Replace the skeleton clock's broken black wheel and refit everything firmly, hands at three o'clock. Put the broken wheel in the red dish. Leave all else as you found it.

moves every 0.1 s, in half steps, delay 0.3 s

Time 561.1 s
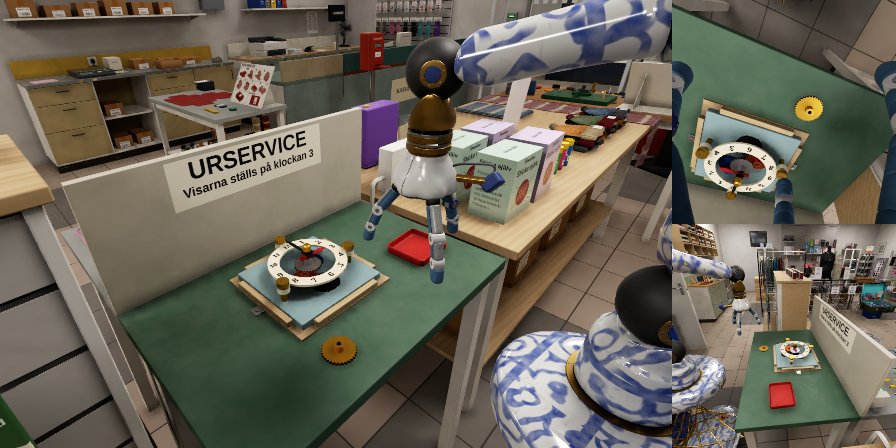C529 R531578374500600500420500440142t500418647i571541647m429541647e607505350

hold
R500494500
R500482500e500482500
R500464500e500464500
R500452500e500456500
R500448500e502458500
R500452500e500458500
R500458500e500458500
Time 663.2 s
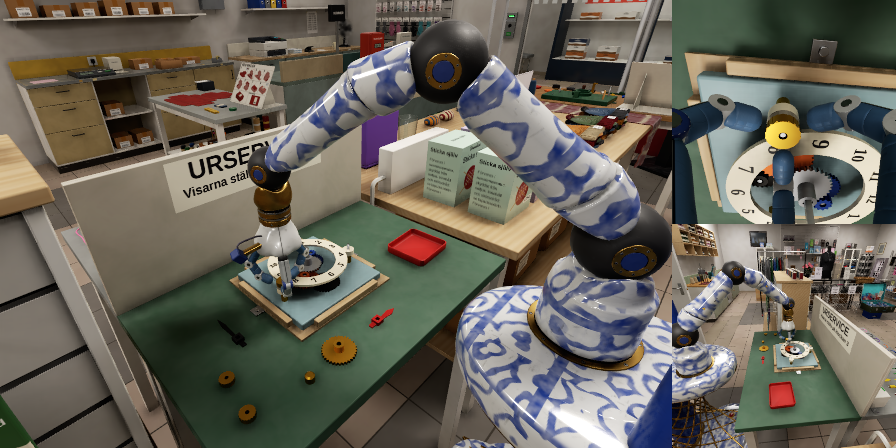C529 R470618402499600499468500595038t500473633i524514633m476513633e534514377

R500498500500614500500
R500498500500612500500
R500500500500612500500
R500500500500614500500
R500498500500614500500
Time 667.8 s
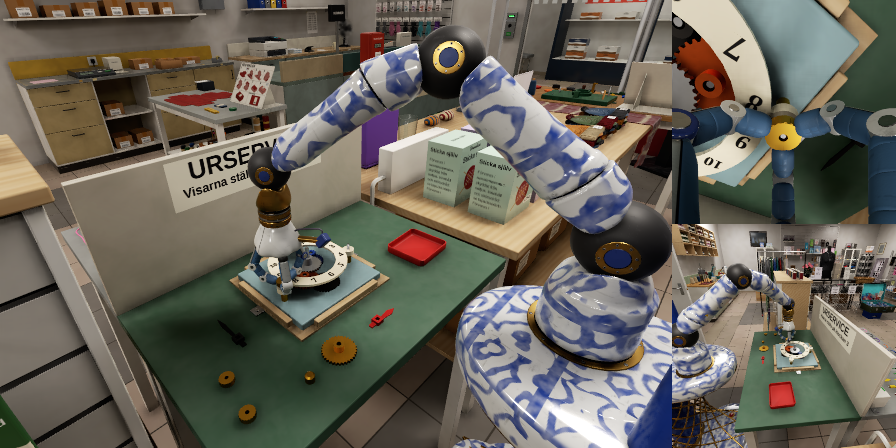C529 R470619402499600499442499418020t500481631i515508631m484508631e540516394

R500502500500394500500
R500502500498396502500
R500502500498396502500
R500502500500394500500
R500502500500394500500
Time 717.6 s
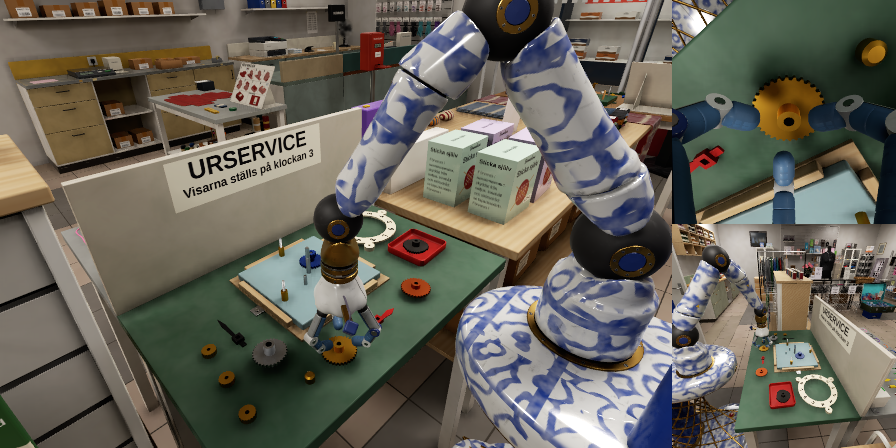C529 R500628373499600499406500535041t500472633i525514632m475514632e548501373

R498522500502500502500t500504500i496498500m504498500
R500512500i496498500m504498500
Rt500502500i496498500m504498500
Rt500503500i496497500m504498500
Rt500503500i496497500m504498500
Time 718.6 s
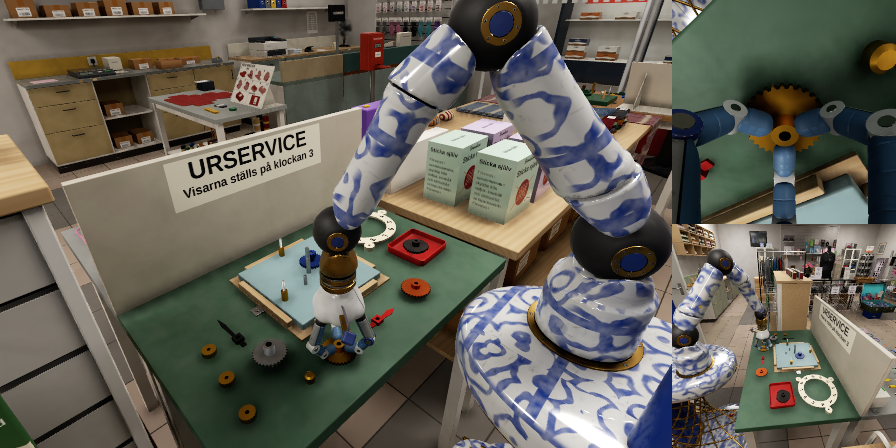C529 R499633373499600500406499535019t500482633i515509633m485509632e545504373

R500496500t500506495i489493493m508495493
R500482500t500510494i486491490m511494491
R501464504i487493491
R498444516
R495430535t500509494i487492491m512494492
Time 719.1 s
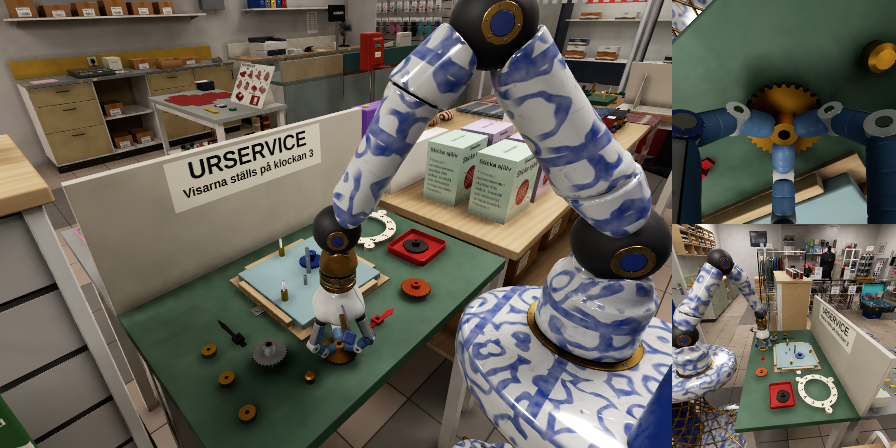C529 R499632373499600500406499535014t500484632i514508632m488506632e545504373

R488432562t500510493i485491489m513493490
R486442585t500511492i484490487m515493488
R483452599t500512492
R484460603
R484470605i484489487
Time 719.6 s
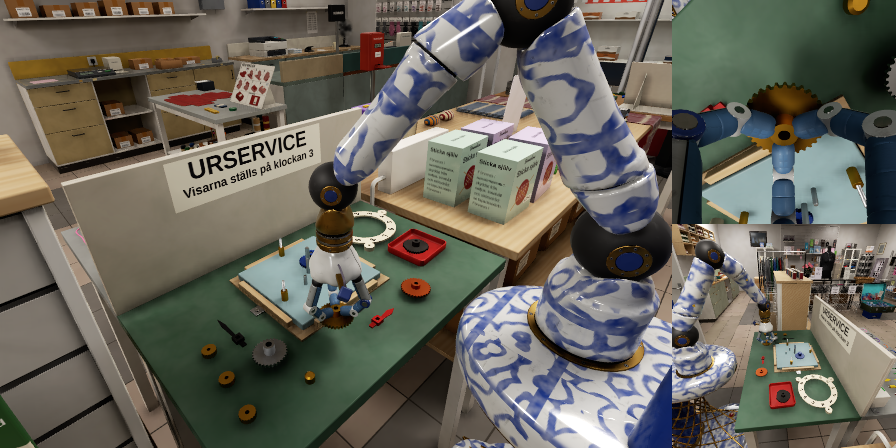C529 R498618380499600500406499535014t500484632i513508632m488506632e554498375

R484478603500500500500
R488490587
R491504564
R494526533
R497544510
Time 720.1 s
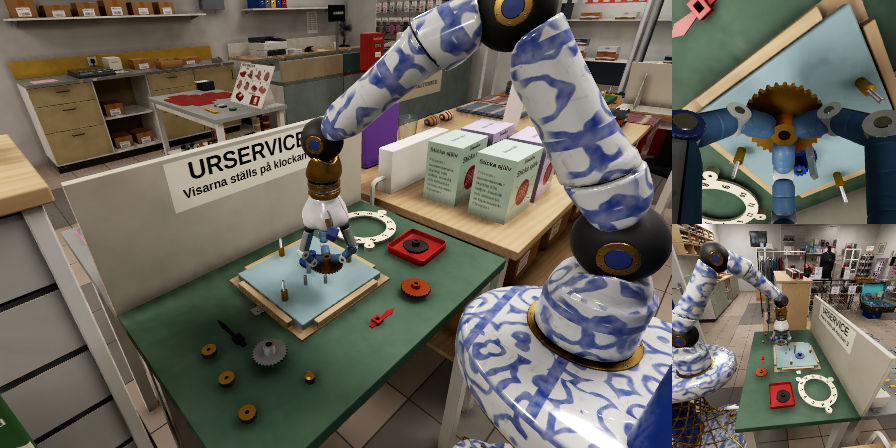C529 R493608410499600499406499535014t500485632i514508632m488506632e555500385

R500546500
R502538498
R502522498
hold
hold
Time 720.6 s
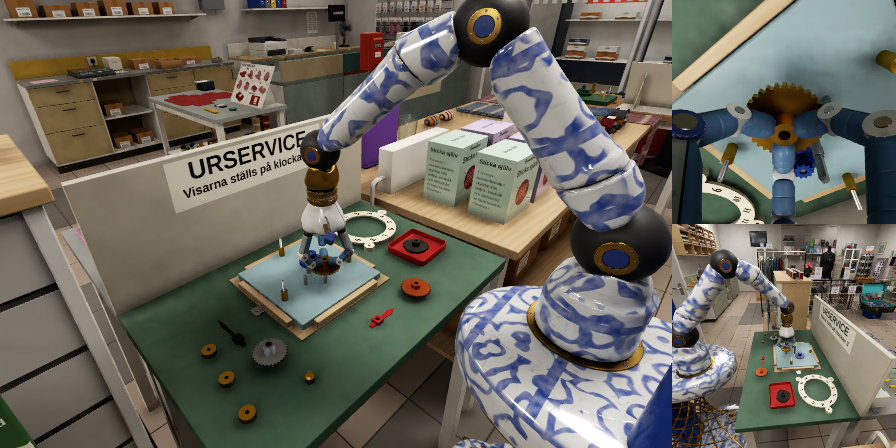C529 R491617416499600499406499535014t500485632i514508632m488506632e551505391

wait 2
R498508500500500498500
R498516500
R500518500
R500512500
R500506500
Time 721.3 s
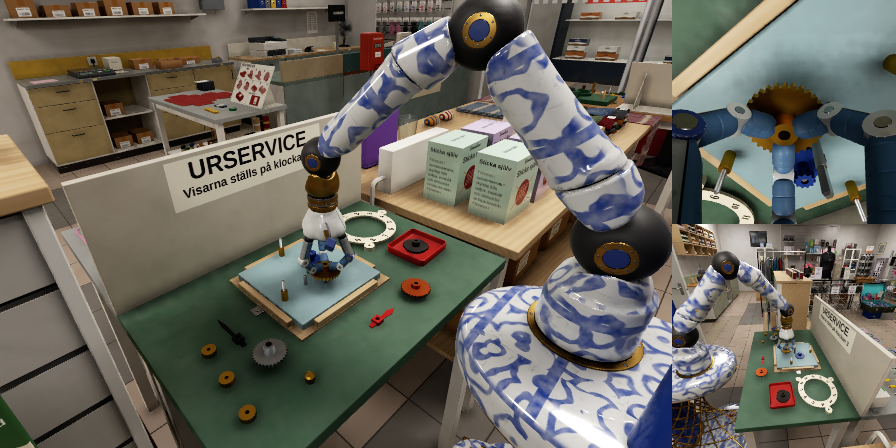C529 R491619416499600500406499535014t500485632i514508632m488506632e549507391

hold
hold
hold
R500510500
R500518500
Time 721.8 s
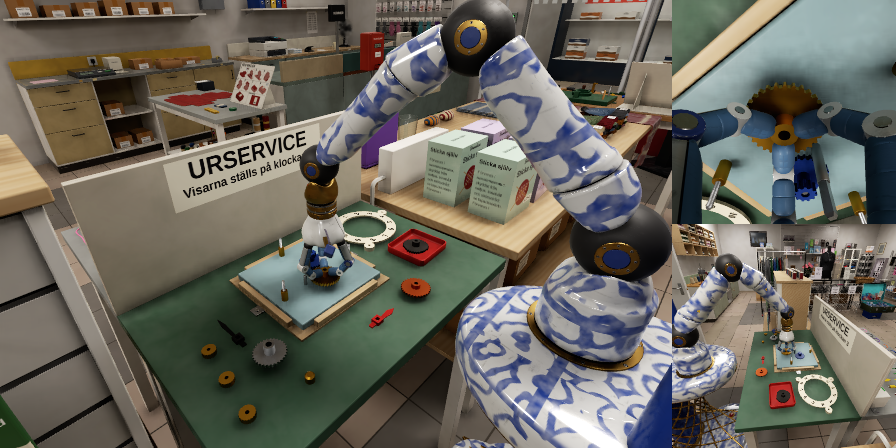C529 R491623416500600499406500535014t500485632i514508632m488506632e547508392

R502518500
R502512500
R500506500
R500502500
hold
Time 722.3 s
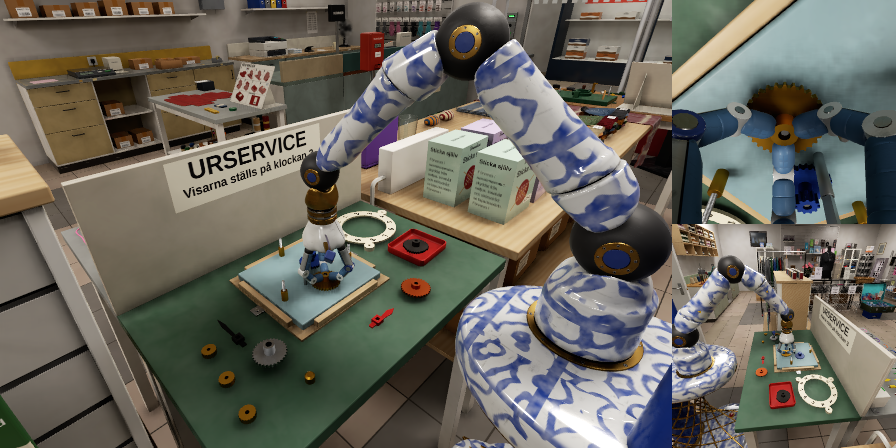C529 R491626416500600499406500535014t500485632i514508632m488506632e546510393

Ri484488487m516493488
Rt500509494i488490490m512495491
Rt500503498i495496497m505498497
R500498500t500499500i500501500m499500500
Ri501501500m499501500
Rt500498500i501501500m498501500
Rt500498500i502501500m498501500
Rt500494500i505502500m494504500
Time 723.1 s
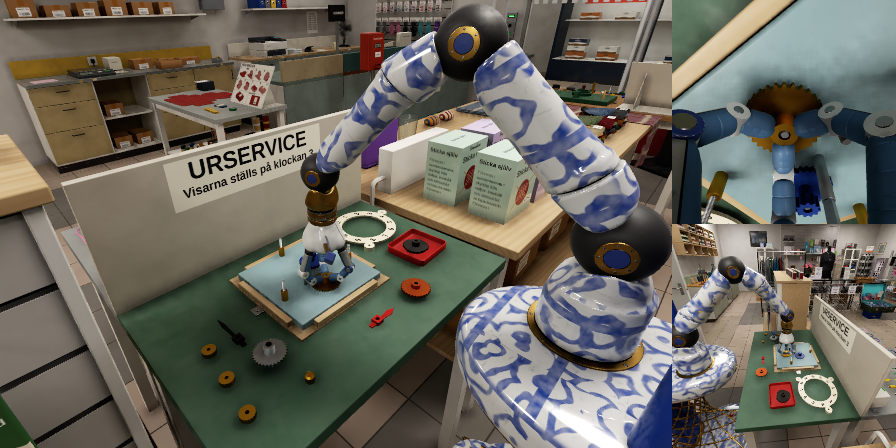C529 R491627416500600499406500535015t500484632i514508632m488507632e546510393

Rt500489501i510505500m490506500
R500496500t500491500i508504500m491506500
R500482500
R500464500
R500440500
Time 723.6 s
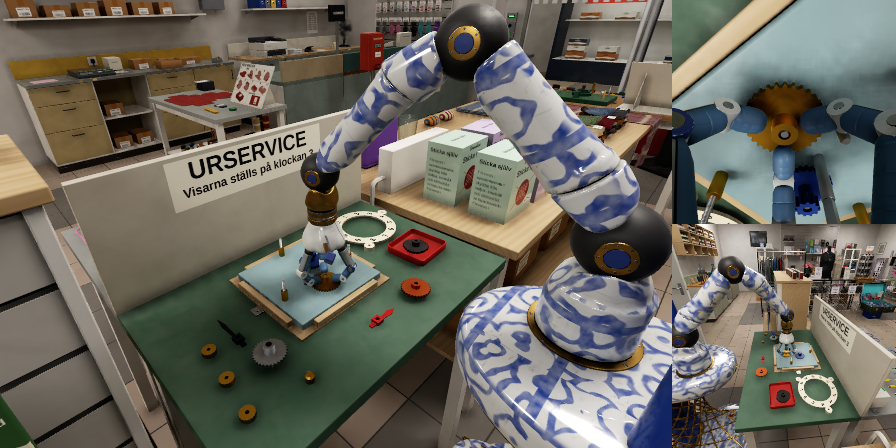C529 R491626416500600499406500535029t500477633i520511633m482510632e546510393

R500426500
R502432500
R506452501498498498500
R526476500498494498500
R552496497500490500500
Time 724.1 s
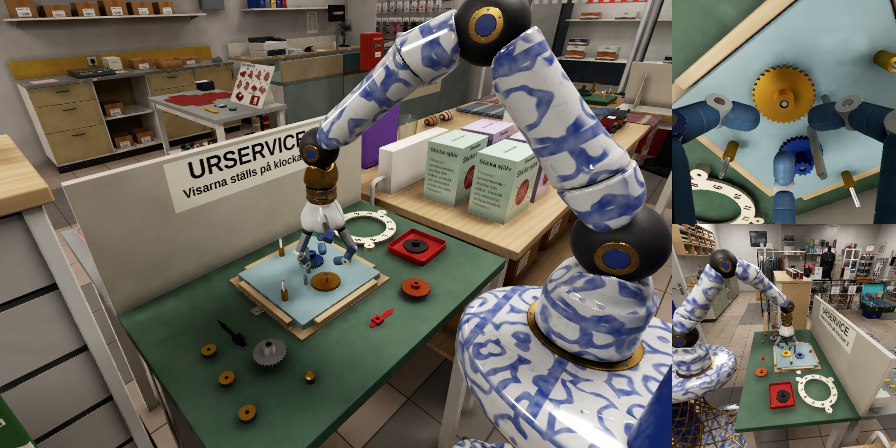C529 R491613416499600500406499535041t500472632i525514633m476514632e551505390

R576510494500488500500
R590518494500488500500
R596524495500488500500
R598528492500488500500
R596532493500488500500
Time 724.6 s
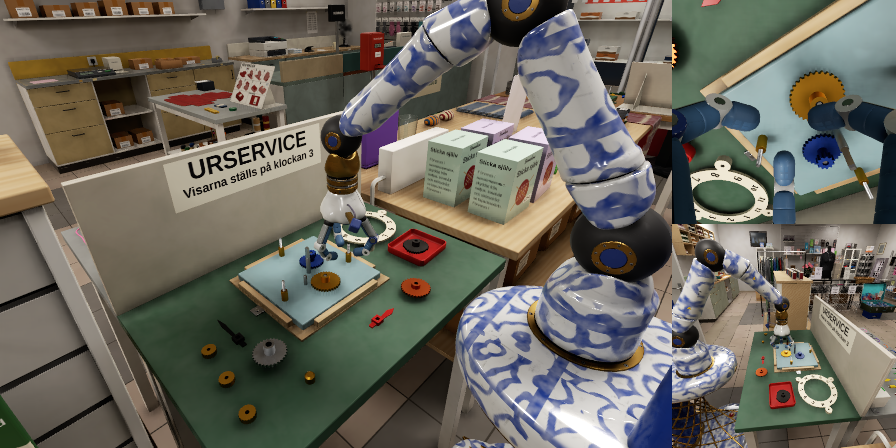C529 R504610415500600499404500528041t500472632i525514633m476514632e559499388

R594534495500488498500
R590536496500488498500
R582538495500488500500
R558534496500490500500
R534528497500492498500
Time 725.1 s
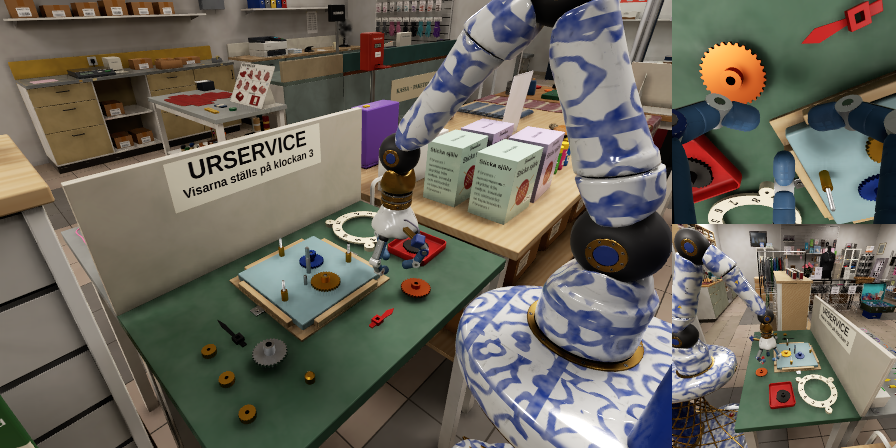C529 R530619414499600500401499517041t500472632i525514633m476514632e571494386

R514518498
hold
hold
hold
R500508502t500506500i496498500m504498500
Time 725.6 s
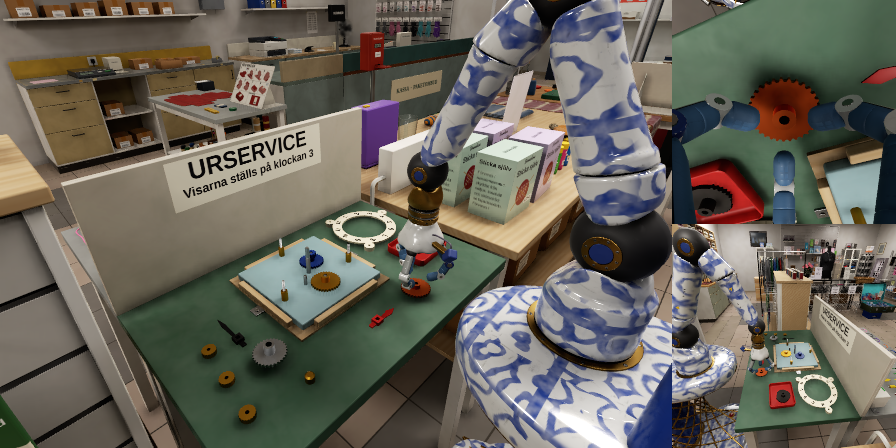C529 R541626413499600499400499510041t500472632i525514633m476514632e573494389

R500518502498500502500
R500522500t500505500i496498500m504498500
R500520500500500500500t500503500i496498500m504497500
R500512500t500502500i496498500m504497500
R500504500t500502500i496497500m504497500
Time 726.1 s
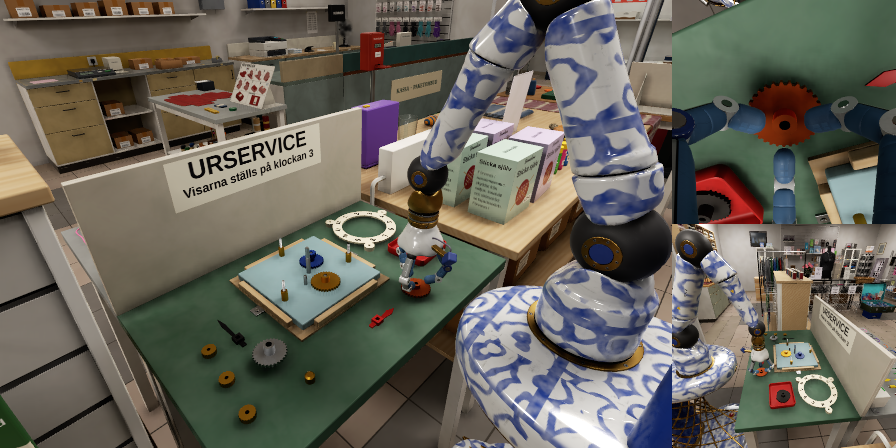C529 R541628413499600499400499510034t500476632i522513633m478513632e572495390

Rt500503500i496497500m504498500
Rt500503500i496497500m504498500
Rt500504500i495498500m504498500
Rt500504500i499500500m504498500
R500498500t500504500i501501500m500500501
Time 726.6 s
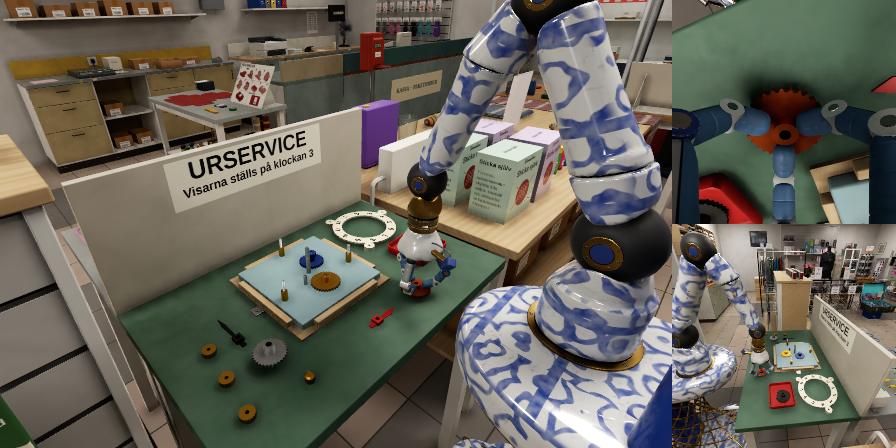C529 R541631413499600499400499510022t500480633i516509633m484509632e570496392

Rt500501499i496498498m503498498
R500498500t500506495i488493492m510494492
R500496500t500506494i487492491m512493491
R500482500t500508494i488493491m512493491
R494466501500498500500t500509494i487493490m513493490
R472448502500490500500
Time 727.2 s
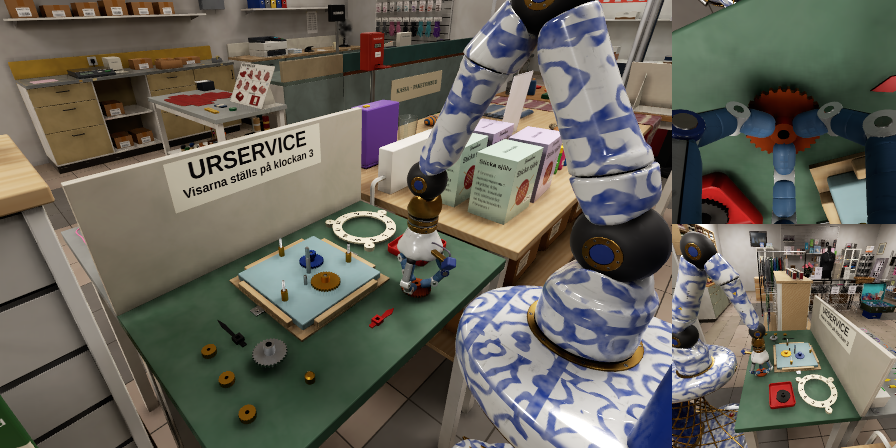C529 R541631413499600499400499510015t500484632i513508632m487508632e570496392

R446438501500482500500
R424440503500478500500t500511493i485491488m515492488
R409446502500478500500t500512492i483490486m517491486
R402454504500480500500t500513491m518490485
R400460504500480502500
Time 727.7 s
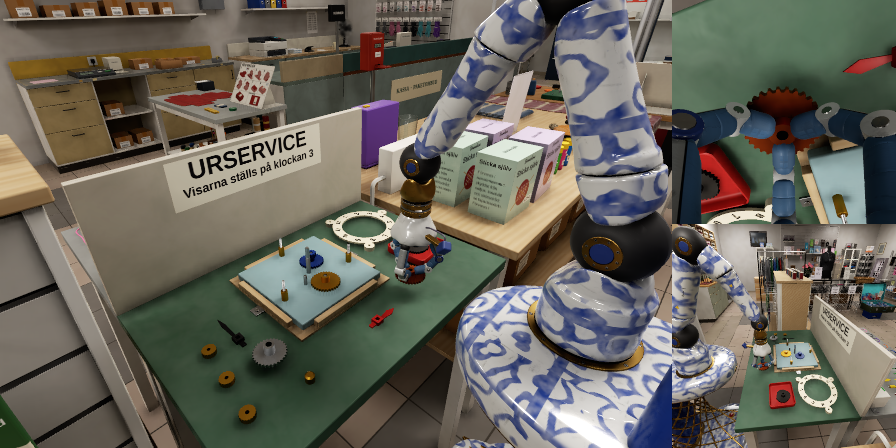C529 R535621413499600499400499503014t500484632i513507632m487507632e574493387

R397466502500478502500
R395468502500478502500
R396472504500478502500
R398478504500478502500
R406488503500478502500
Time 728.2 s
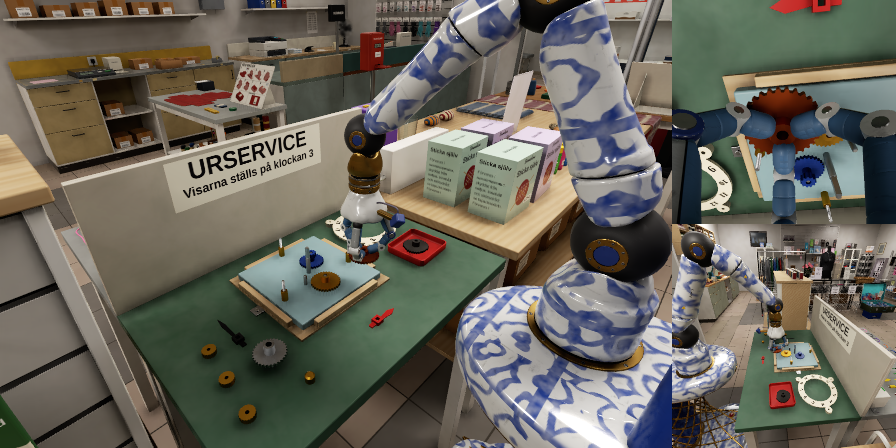C529 R509608414499600499401499483014t500484632i513507632m488507632e566496388

R415498502500478502500
R448518501500484502500
R480536501500490502500
R498540500
R502536500
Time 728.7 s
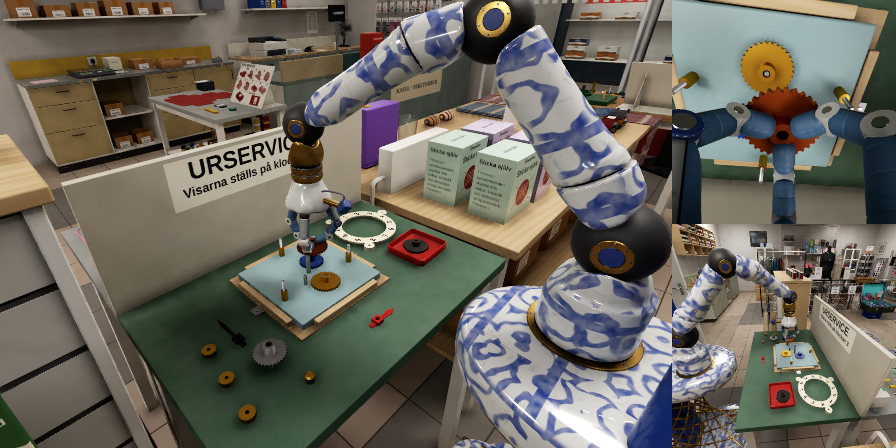C529 R485603415499600499406499465014t500484632i513507632m488507632e552506393

R500520500e497506508
Re501502506
R502498500
hold
hold
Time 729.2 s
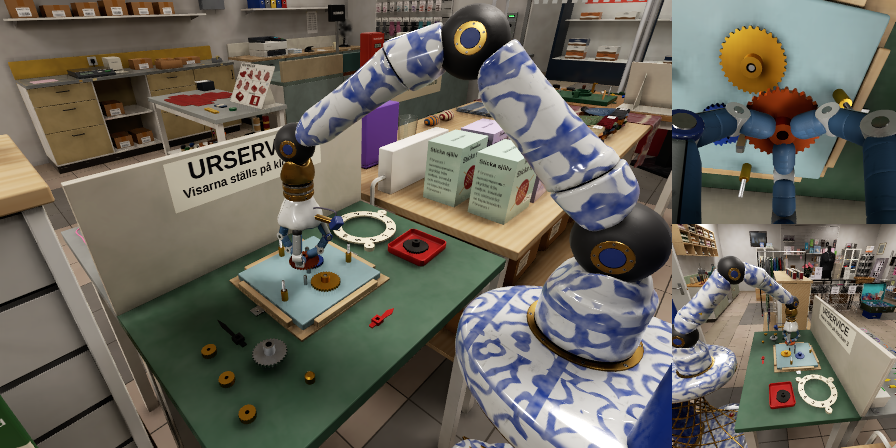C529 R480612415499600499409498459014t500484632i513507632m488507632e548510396

hold
R500514500
R500528498
R500528498
R500518500
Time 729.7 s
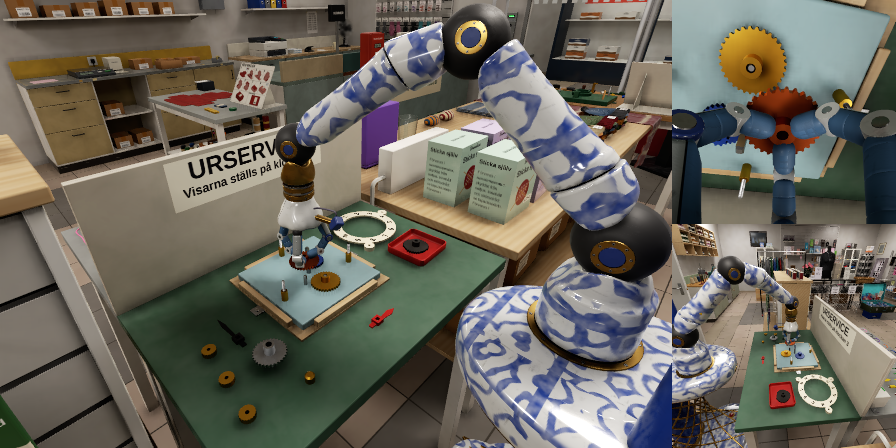C529 R480613415498600499409498459014t500484632i513507632m488507632e548510396

R500514500
R500512500
hold
hold
hold
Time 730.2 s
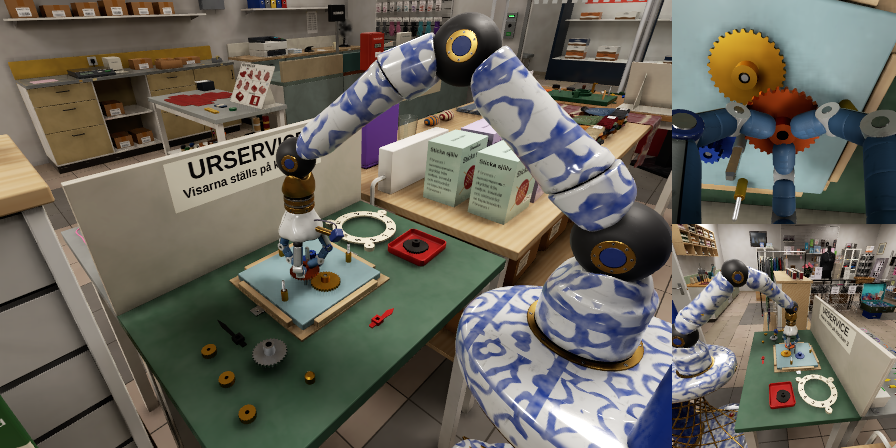C529 R480619414499600499409498459014t500484632i513507632m488507632e546513397

hold
R500512500
R500526500
R500526500
R502516500
R502506500
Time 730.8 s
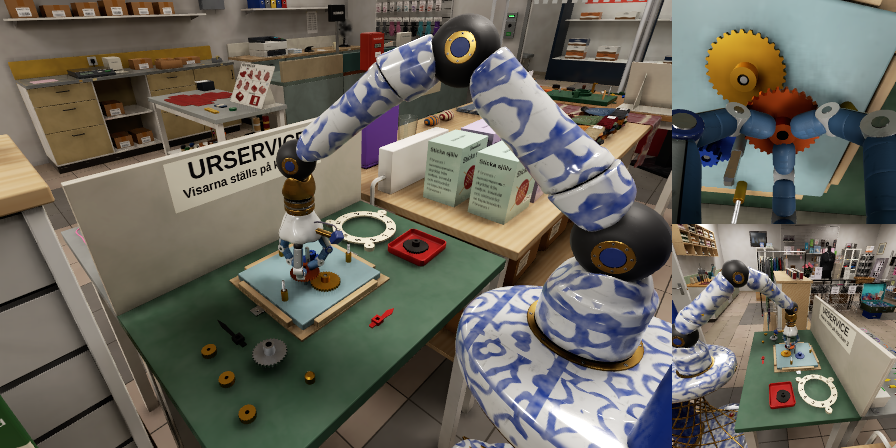C529 R480620415499600499409498459014t500484632i513507632m488507632e545513398

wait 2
Rt500507496i490495494m510494493
R500500500t500499500i499500500m501500500
Ri501500500m499500500
Rt500498500i502501500m498501500
R500498500t500498500
Rt500497500i502501500m498501500
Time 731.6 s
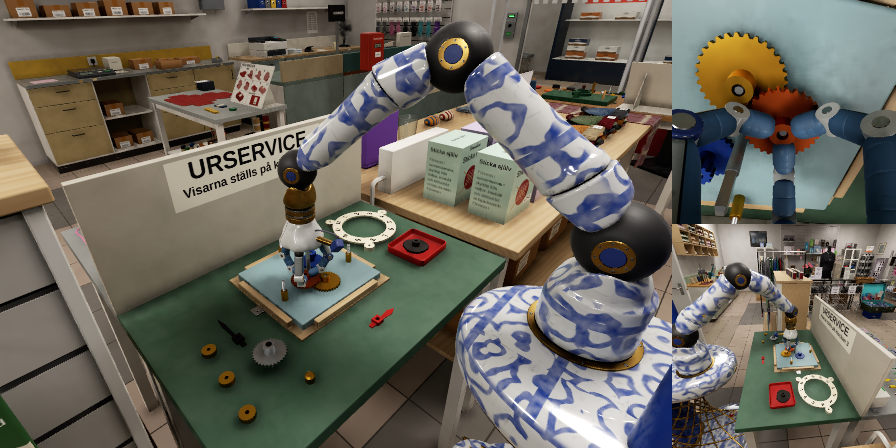C529 R480624415498600499409498459015t500483632i513507632m487507632e544515399

Rt500492500i508505500m492505500
R500496500t500491500i510506500m490506500
R500480500
R500460500
R500440500
R500430498
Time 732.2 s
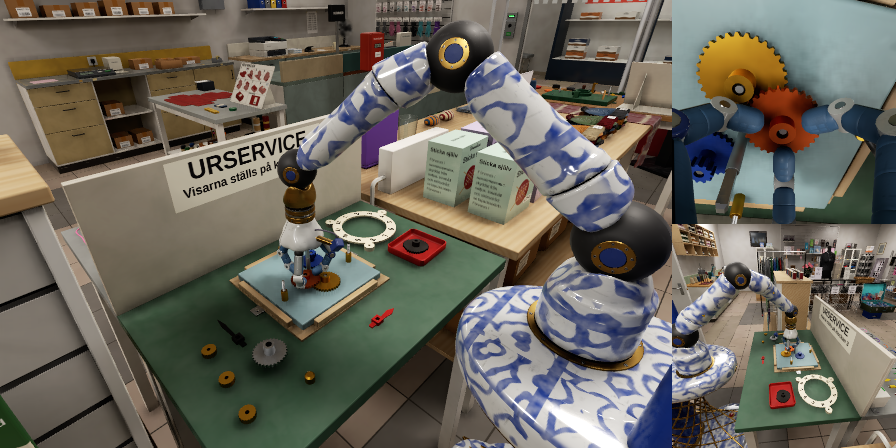C529 R480624415499600499409498459035t500474632i522513632m478513632e544515398

R497442490
R493466477500498500500
R485490450500496498500
R479506422500496498500
R475516405502496500500
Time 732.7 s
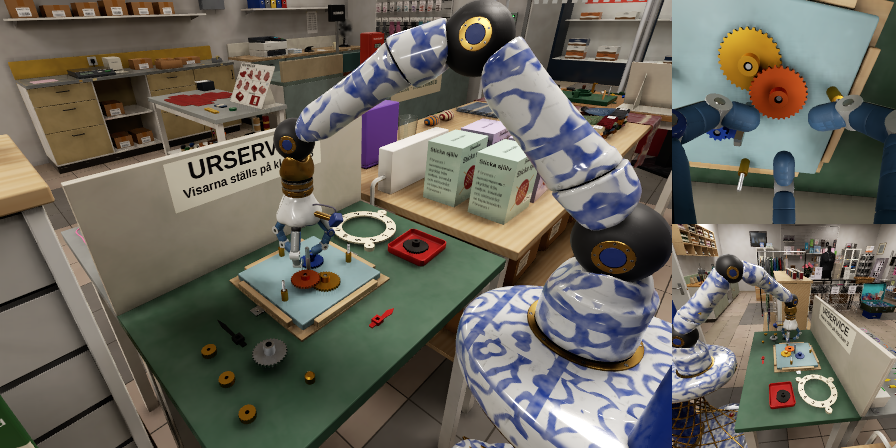C529 R479609413498600499409498459041t500472632i525514632m475514632e549509395

R474522399502494500500
R474526397
R474530399500496500500
R476532402500494500500
R479536410
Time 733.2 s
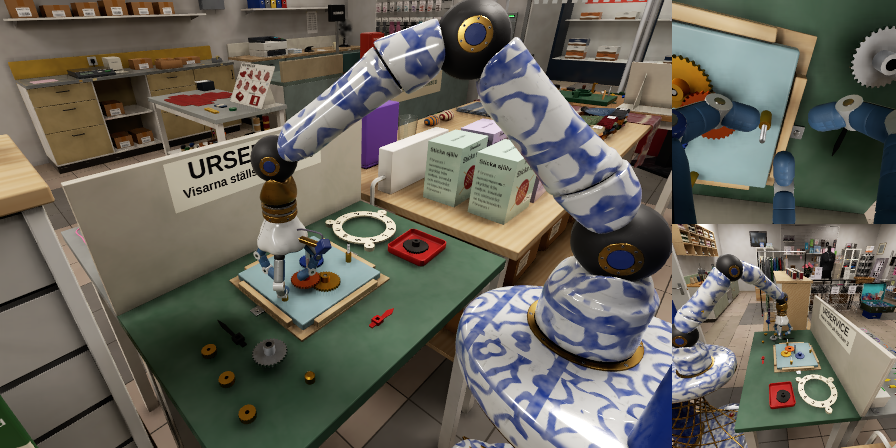C529 R474611393499600500411499455041t500472632i525514632m475514632e544509387

R483534436500496500500
R489530461
R496516484
hold
hold
